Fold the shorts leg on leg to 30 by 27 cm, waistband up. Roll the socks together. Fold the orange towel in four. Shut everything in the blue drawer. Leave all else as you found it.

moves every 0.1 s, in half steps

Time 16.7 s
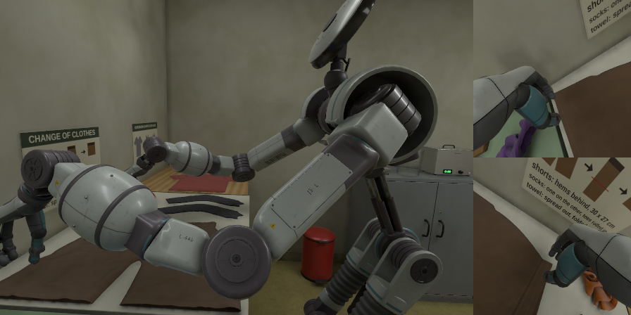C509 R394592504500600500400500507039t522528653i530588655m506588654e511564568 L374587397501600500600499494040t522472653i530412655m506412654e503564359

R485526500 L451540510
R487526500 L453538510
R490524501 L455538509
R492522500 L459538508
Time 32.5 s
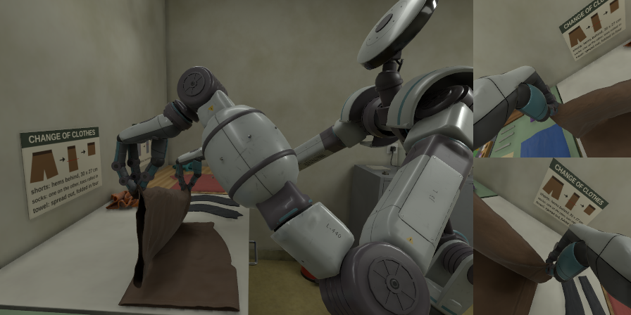C509 R454569500483599500402483506000t522542653i529561654m505558653e561566577 L447538395483599501598517494000t522452653i530441654m508436655e553561339

hold
hold
hold
hold
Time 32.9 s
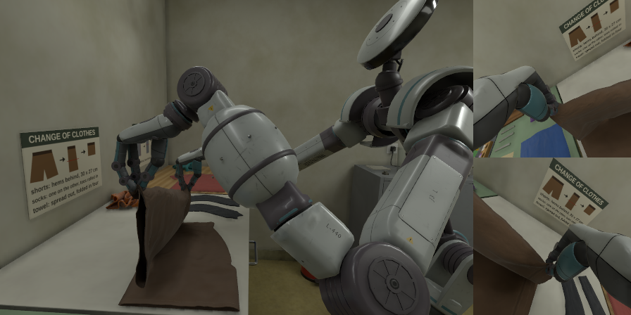C509 R454569500483599500402483506000t522542653i529561654m505558653e561566577 L447538395483599501598517494000t522452653i530441654m508436655e553561339

hold
hold
hold
hold
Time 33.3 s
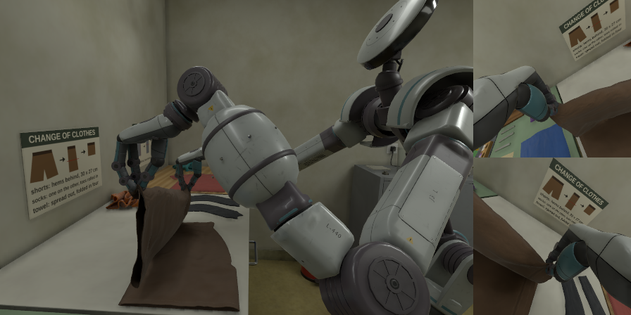C509 R454569500483599500402483506000t522542653i529561654m505558653e561566577 L447538395483599501598517494000t522452653i530441654m508436655e553561339

hold
hold
hold
hold
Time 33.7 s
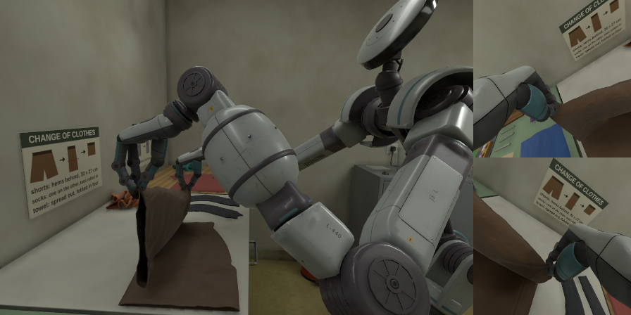C509 R454569500483599500402483506000t522542653i529561654m505558653e561566577 L447538395483599501598517494000t522452653i530441654m508436655e553561339

hold
R508504500501500502500 L516508497501500502500
R515508500501500504500 L530518497499500504500
R522514498500500506500 L543526496500500506500
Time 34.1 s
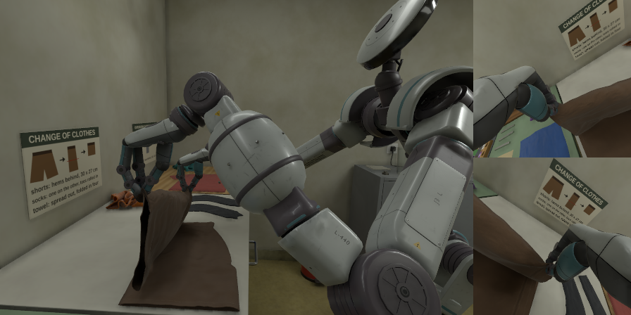C509 R455571500481598501402481506000t522542653i529561654m505558653e562567577 L451541395481598501598519494000t522452653i530441654m508436655e556563338

R524512497500500508500 L547524496500500508500
R525516499500500508500 L551530495500500508500
R524518497501500510500 L553536497501500510500
R525520499501500510500 L553540497501500510500
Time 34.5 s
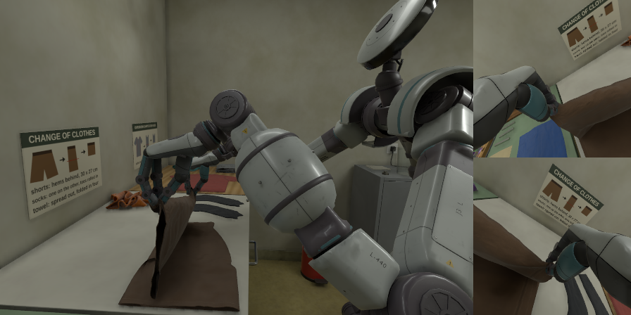C509 R460574500475597501403475506000t522542653i529561654m505558653e568570580 L461547394474597502596526494000t522452653i530441654m508436655e567569333

R529522498503500510500 L555544496501500510500
R527522498501500510500 L555546496501500510500
R526526496501500510500 L555550496500500508500
R527528498501502510500 L553552497498500509500
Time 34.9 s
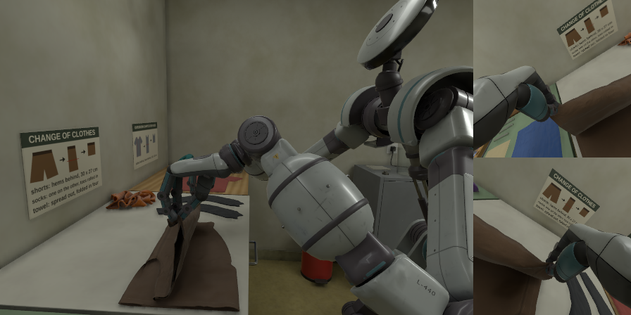C509 R465578499469595501405469506000t522542653i529561654m505558653e575574582 L470555394468595502595532495000t522452653i530441654m508436655e584576328

R525526499502502512500e536514514 L551552495499500511500
R525528499502500512500 L551554495501500510500
R523526499501500510500 L549554496501500510500
R523528499501500510500 L545554497500500508500
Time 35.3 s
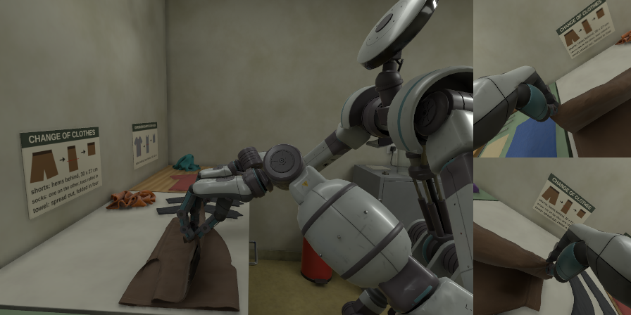C509 R470584499461592502408461506000t522542653i529561654m505558653e582577584 L481567393461592502592540495000t522452653i530441654m508436655e602582325

R518528499501500510500 L541552498500500508500
R516526499501500510500 L537550497500500508500
R515524500500500508500 L533548499500500508500
R515520500500500508500 L529542498500500506500
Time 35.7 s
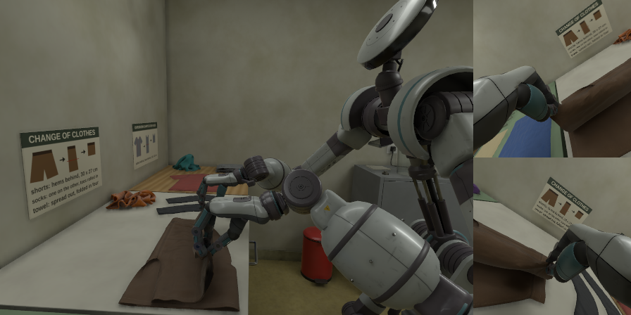C509 R473588499455589503411455505000t522542653i529562654m505558653e588580585 L488577392455589503589545495000t522452653i530441654m508436655e619586326

R512518498 L525538499500500506500
R506512500501500504500 L514522498
R502506499501500502500 L506510498
hold
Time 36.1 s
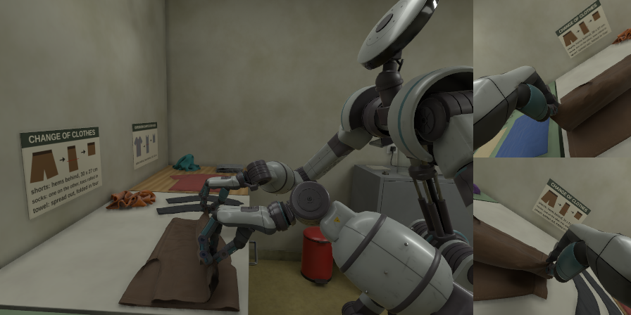C509 R474590499453588503412453505000t522542653i529562654m505558653e592582586 L491580392453588503588547495000t522452653i530441654m508436655e627588327

hold
hold
hold
hold
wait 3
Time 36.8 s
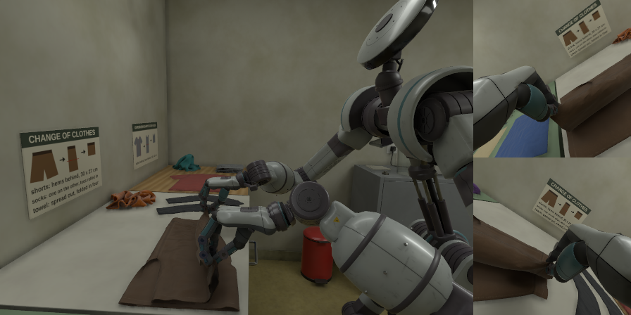C509 R474590499453588503412453505000t522542653i529562654m505558653e592582585 L491580392453588503588547495000t522452653i530441654m508436655e627588327

hold
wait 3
R492490502499500498500 L488488502499500498500
R484482503500500494500 L478476502499500496500
R476474503500500494500 L467466501500500494500
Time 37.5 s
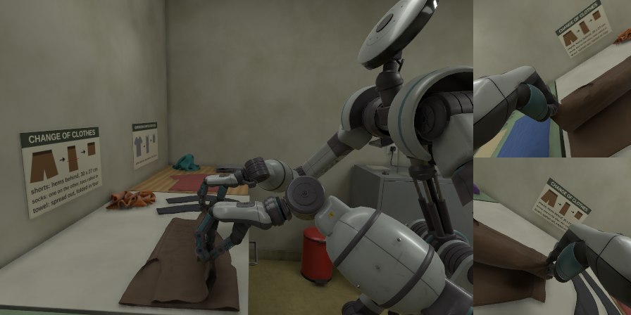C509 R472588499455589503411455505000t522542653i529562654m505558653e590581585 L488577392455589502589545495000t522452653i530441654m508436655e623587327

R475476501500500492500e463482496 L463466501500500492500
R475472501500500492500e462480497 L461462501499500490500
R474470504499500490500 L459458504499502490500
R472470504499500490500 L457456504499500490500
